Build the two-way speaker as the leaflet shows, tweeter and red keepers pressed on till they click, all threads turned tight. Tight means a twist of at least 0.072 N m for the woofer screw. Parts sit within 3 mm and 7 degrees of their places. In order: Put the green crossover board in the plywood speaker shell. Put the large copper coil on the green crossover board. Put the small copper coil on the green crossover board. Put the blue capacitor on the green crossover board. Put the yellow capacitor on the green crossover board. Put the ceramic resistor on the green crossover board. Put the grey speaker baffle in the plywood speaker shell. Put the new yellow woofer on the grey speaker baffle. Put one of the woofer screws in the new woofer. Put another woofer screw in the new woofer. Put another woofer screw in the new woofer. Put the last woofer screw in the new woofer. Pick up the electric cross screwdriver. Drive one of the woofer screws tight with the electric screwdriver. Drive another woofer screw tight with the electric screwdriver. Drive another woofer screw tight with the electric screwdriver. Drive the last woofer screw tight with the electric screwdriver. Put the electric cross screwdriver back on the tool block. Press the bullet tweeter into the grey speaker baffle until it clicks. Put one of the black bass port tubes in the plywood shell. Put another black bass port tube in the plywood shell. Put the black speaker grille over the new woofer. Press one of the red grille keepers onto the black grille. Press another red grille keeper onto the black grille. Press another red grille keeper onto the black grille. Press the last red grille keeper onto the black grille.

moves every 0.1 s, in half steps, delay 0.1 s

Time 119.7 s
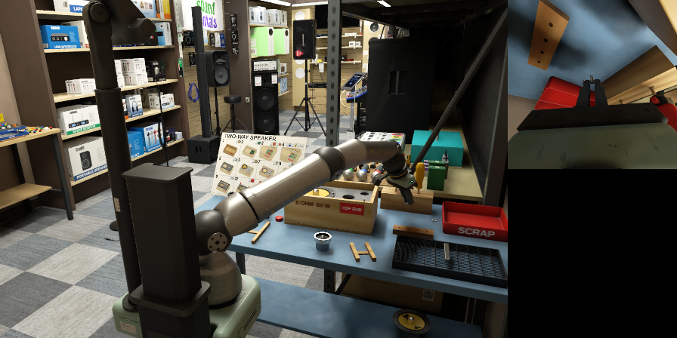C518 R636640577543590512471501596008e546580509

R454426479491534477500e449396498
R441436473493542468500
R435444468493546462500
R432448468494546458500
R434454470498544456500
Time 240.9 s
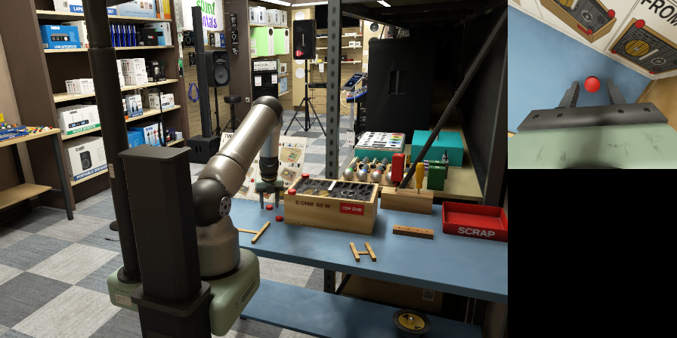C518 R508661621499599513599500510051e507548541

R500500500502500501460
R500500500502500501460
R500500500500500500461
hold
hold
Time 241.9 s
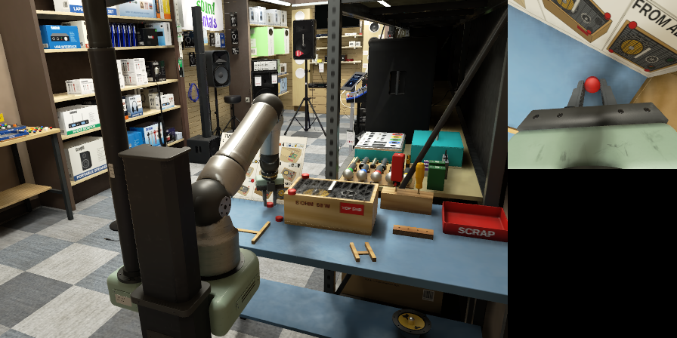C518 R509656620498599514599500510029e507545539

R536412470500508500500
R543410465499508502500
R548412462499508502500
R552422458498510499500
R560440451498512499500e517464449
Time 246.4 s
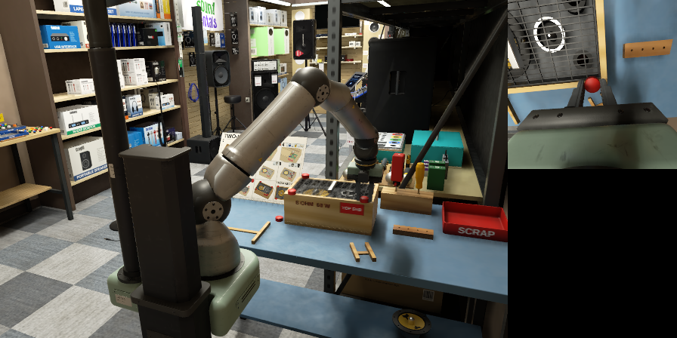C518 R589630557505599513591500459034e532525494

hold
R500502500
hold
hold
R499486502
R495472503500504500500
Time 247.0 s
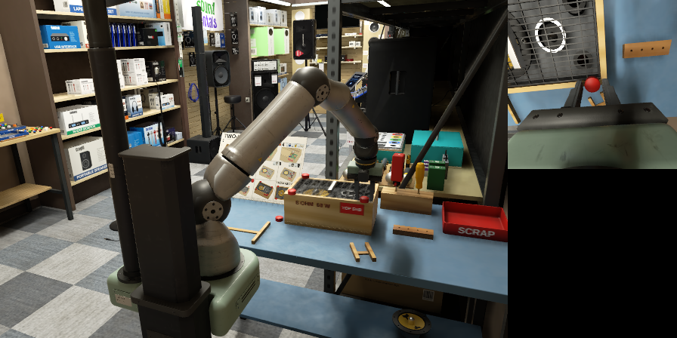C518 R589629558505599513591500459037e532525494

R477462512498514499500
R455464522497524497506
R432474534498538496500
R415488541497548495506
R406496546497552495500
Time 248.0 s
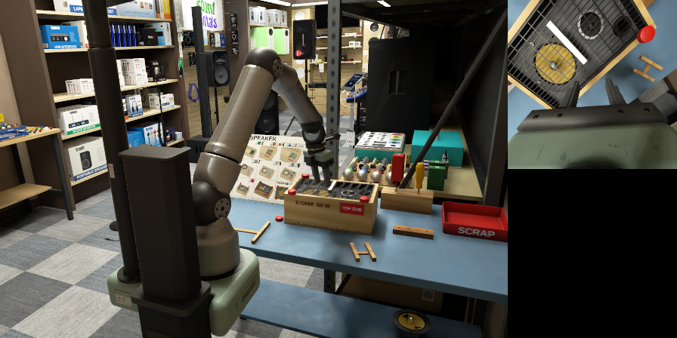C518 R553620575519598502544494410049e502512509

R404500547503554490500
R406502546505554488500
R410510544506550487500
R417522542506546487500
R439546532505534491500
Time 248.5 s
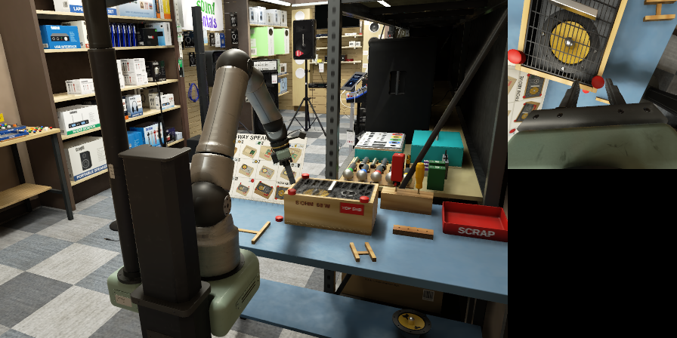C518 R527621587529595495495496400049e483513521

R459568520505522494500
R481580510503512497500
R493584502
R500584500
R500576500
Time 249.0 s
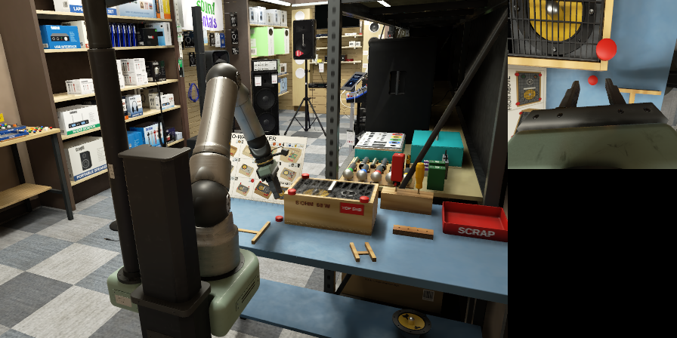C518 R517639592533594491476499403049e476523533

R500556500e508530525
R500536500e507518514
R500518500e502508507
Re500500500
hold
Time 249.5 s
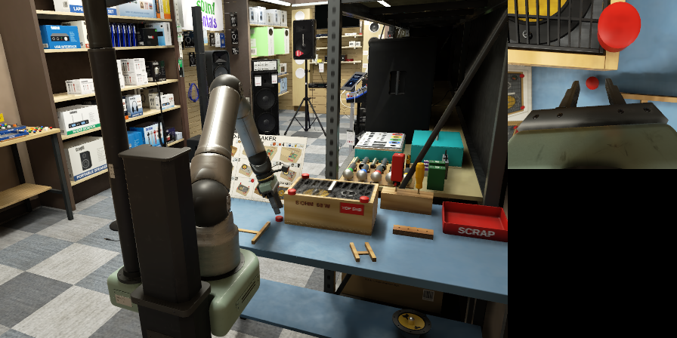C518 R517652592533594491476500403049e477530539

hold
R500508500
R500518500
R500530500
R500534500
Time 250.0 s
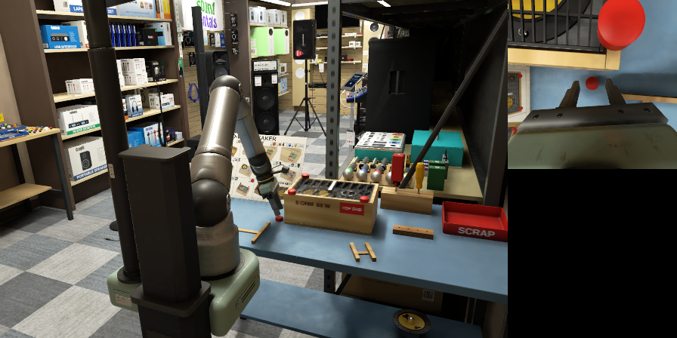C518 R517654592533594491476499403049e477532540

R500530500
R500520500
hold
R500502500
R500500500500500500460
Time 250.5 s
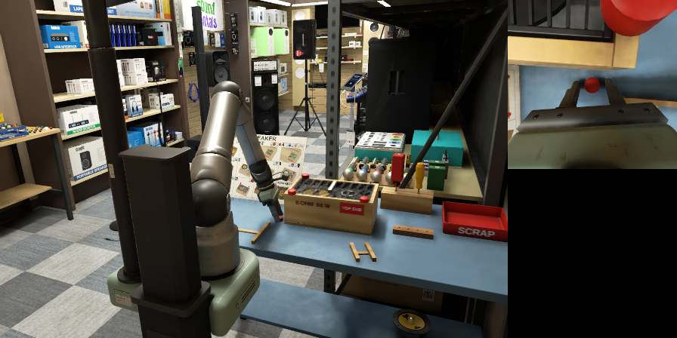C518 R517660592533594491476500403049e477536543

R500500500500500500460
R500500500500500500466
hold
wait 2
R500484500
R500462500
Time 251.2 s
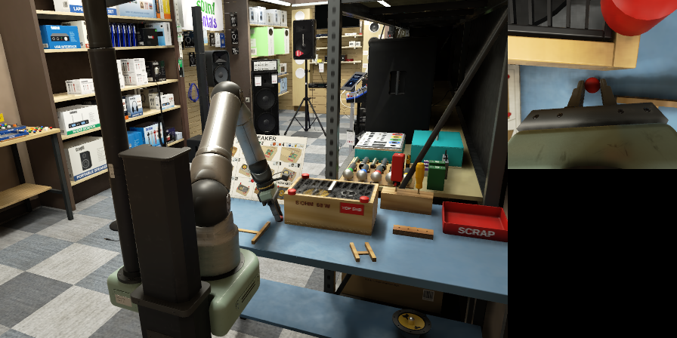C518 R517660592533594491476500403029e477536543

R500432500
R500408500
R500392500
R503390500500500500500
R514396502500496500500e512452449
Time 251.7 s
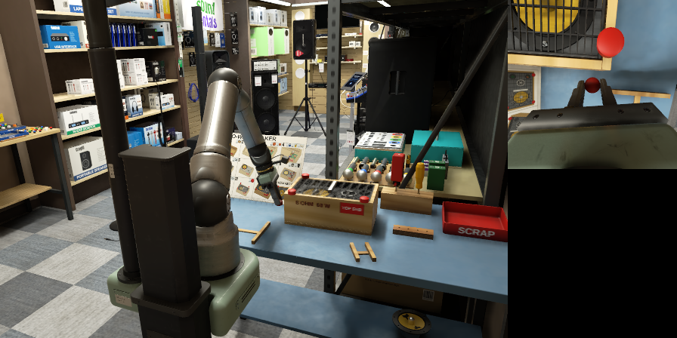C518 R517641592533594492476500403029e476524534

R531408503499490502500
R561436505499480504500
R584464509499472504500
R604484510500466503500
R610496510502464504500
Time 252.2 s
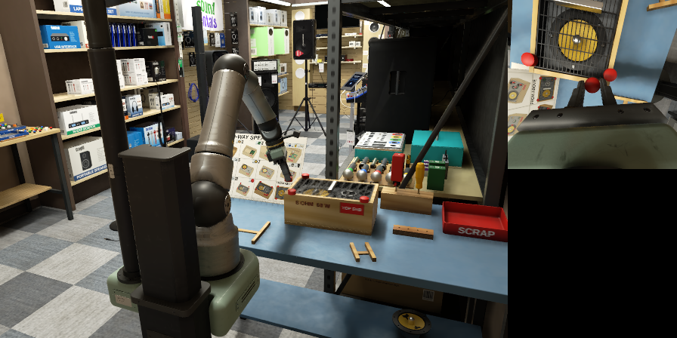C518 R530619593532595496490499401029e484516524

R613500510502462504500
R613502510502462501500
R612502511502462501500
R612502511502462501500
R613502510501462498500
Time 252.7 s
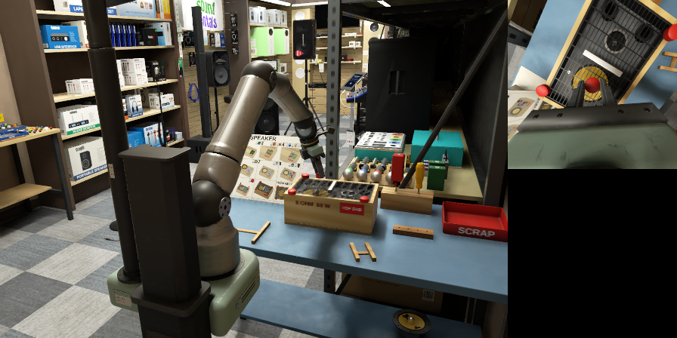C518 R560619596528596507525500403029e503522522

R611500508503462497500
R613500510503462497500
R613502510504462495500
R604504510504464495500
R593504508504468495500
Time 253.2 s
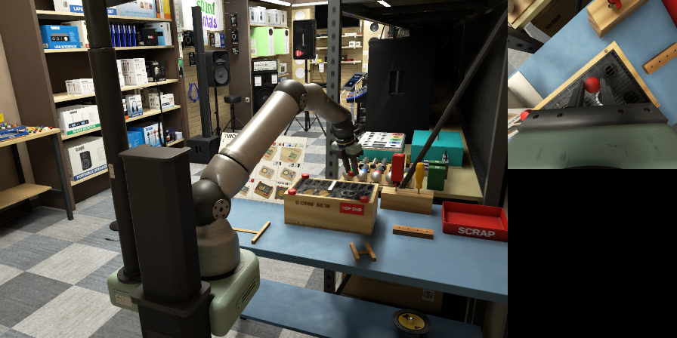C518 R591620599525595518558500418029e524536520

R567508505503478497500
R539508504501488496500
R516504503500494497500
hold
hold
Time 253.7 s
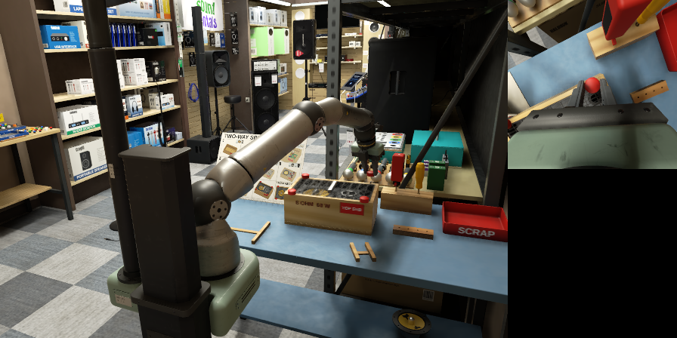C518 R607621601524594524572500431029e534550520

R500498500
R500500500
R500508500
R500518503
R500528503
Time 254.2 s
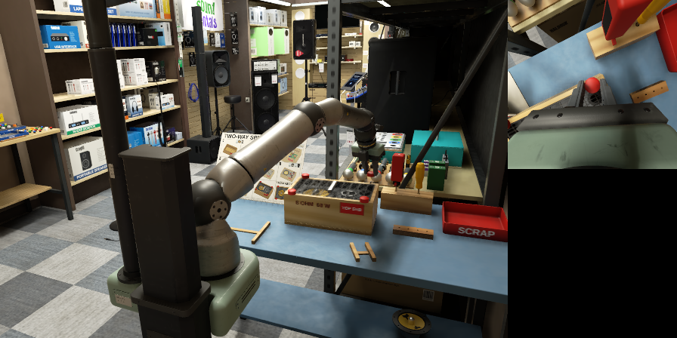C518 R607622601524594524572500431029e534550520

R502534501
R500530500
R500524500
R500516500
R500512500
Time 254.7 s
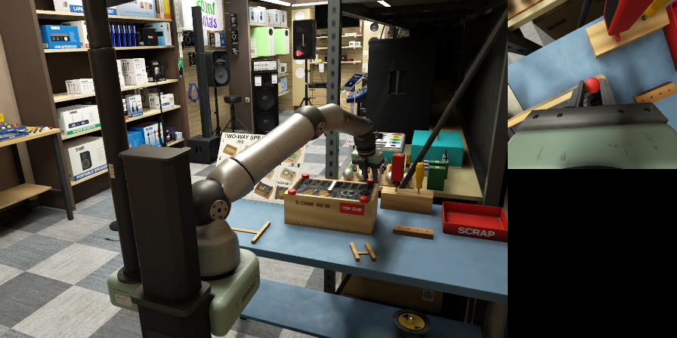C518 R607629601524594524572500431029e535553521

hold
hold
R500508500
R500504500
R500500500
R500496500
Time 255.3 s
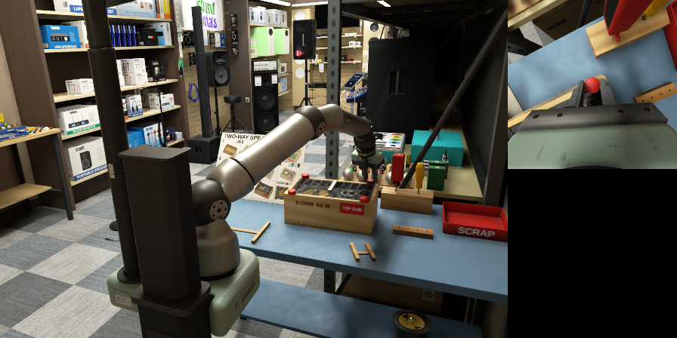C518 R607629601524594524572500431029e535553521

hold
hold
hold
R500494500
R500490500
R500484500
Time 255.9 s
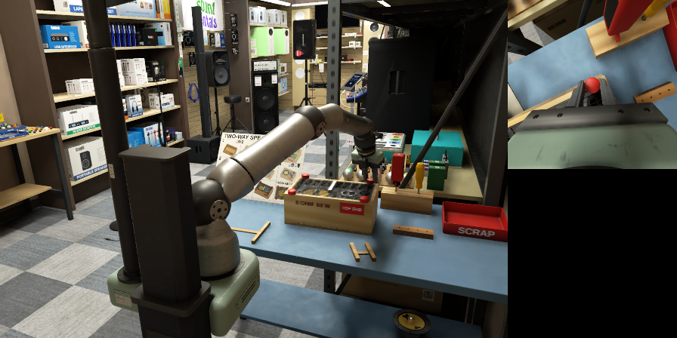C518 R607628601524594524572500431029e535553521

R500478500
R500474500
R500474500
R500482500
R500488500
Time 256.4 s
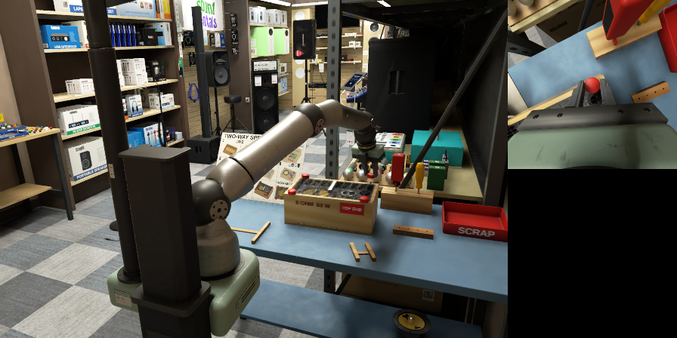C518 R607622601524594524572500431029e534551520

hold
hold
hold
R500510500
R500522500
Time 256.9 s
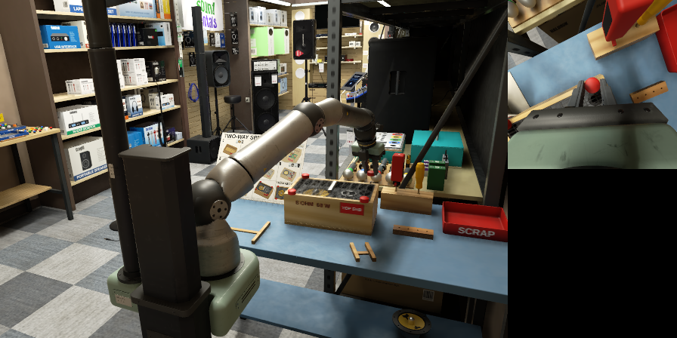C518 R607621601524594524572500431029e534550520

R500532500e510510495
R498536499e510512495
R500534500
R499528502
R500518500
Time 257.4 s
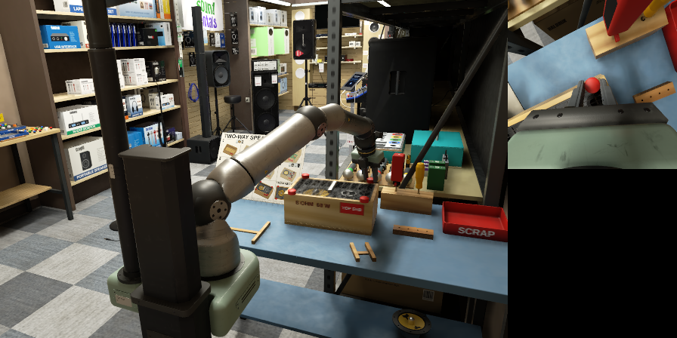C518 R607629601524594524572500430029e536553520

R500518500
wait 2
R500514500
R500508500
R500502500
R500496500
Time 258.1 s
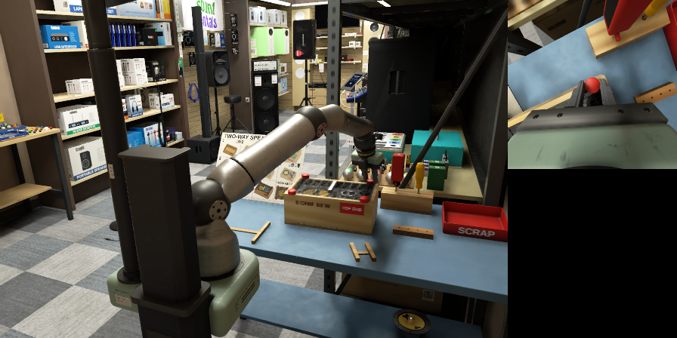C518 R607629601524594525572500430029e536553520

hold
hold
R500496500500500500510
R500496500500500500508
hold
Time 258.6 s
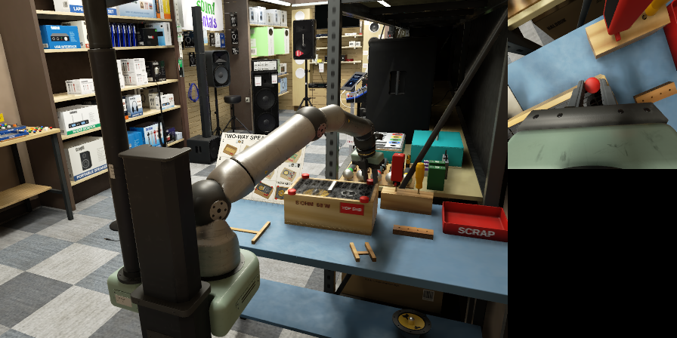C518 R607629601524594524572500430029e535554520

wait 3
R500500500
R500498500
R498484499
R497468495499498502516
R492444482493492505500
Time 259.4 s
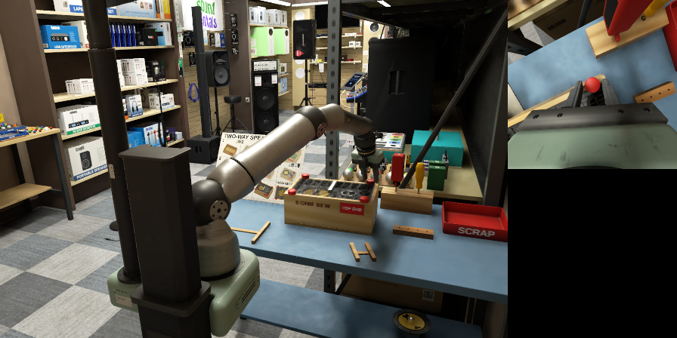C518 R607627601524594524572500430037e535553520

R485428469486486507514
R475418449480478512500
R467420435474470518505
R466424429473468519500
R468430436476472519500
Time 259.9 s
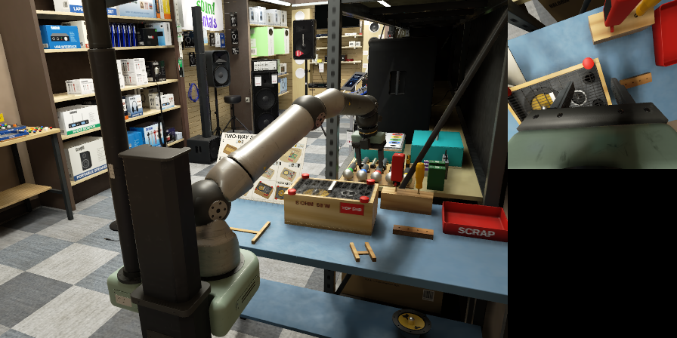C518 R602608590512598513583497444070e534544516

R473448451483478514500
R483468467488486511500
R493484484
R498496496497498503500
hold
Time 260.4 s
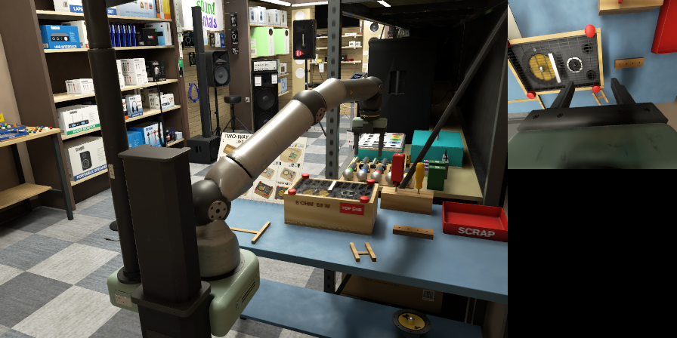C518 R596596579500600500591500459070e533541513

hold
hold
hold
hold
hold
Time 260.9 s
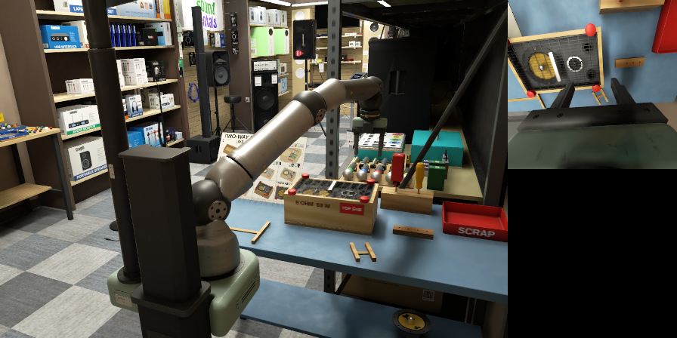C518 R596596579500600500591500459070e533542514

hold
hold
hold
hold
hold
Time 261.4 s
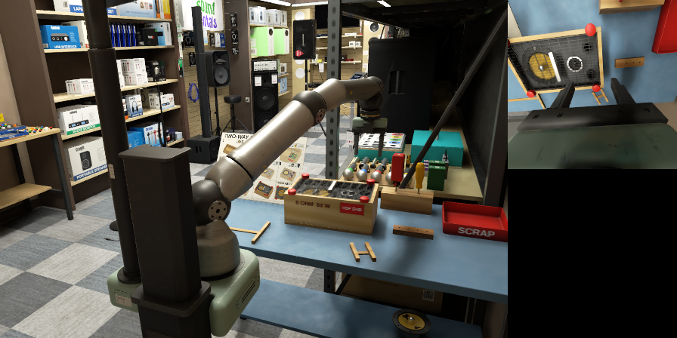C518 R596596579500600500591500459070e533542514

done
